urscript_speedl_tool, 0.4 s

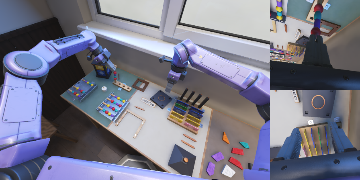R 197 443 375, 0 100 -1, 53 1 85, 60. L -144 455 530, 53 83 -16, 31 -2 95, 2. Base. Head 7 52. Camera 625, 0 79 61, 100 0 0

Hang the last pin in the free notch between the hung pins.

speedl(in_tool([0.000, 0.000, 0.000, 0.00, 0.00, 0.00]), a=5) # right
rq_move(93) # right
speedl(in_tool([0.060, -0.048, -0.015, 0.00, 0.67, 0.11]), a=5) # left
rq_move(255) # left
set_base([0.000, 0.000, 0.000])
set_head([0.00, 0.00])
